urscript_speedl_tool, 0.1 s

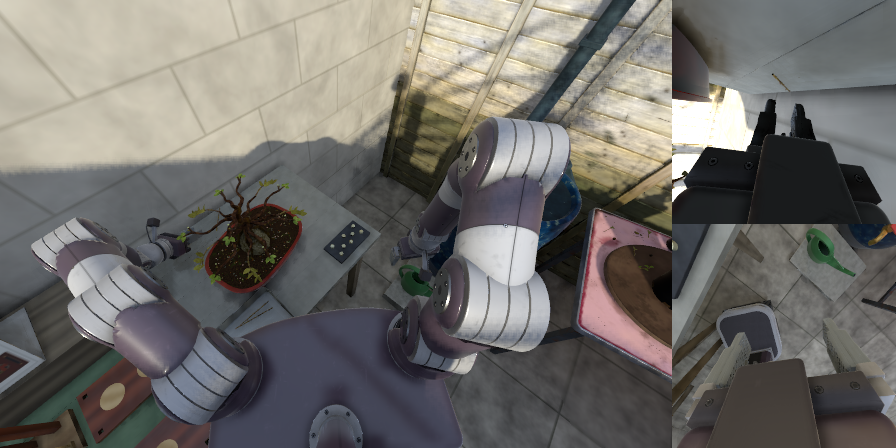R 226 680 328, 3 99 13, 99 -5 13, 94. L -505 748 459, 24 56 79, -97 7 24, 22. Base. Camera 813, 0 83 55, 100 0 0

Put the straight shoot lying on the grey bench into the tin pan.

speedl(in_tool([0.000, 0.000, 0.000, 0.00, 0.00, 0.00]), a=5) # right
rq_move(0) # right
speedl(in_tool([-0.019, -0.026, 0.121, 0.46, -0.01, 0.45]), a=5) # left
rq_move(195) # left
set_base([0.000, 0.000, 0.00])
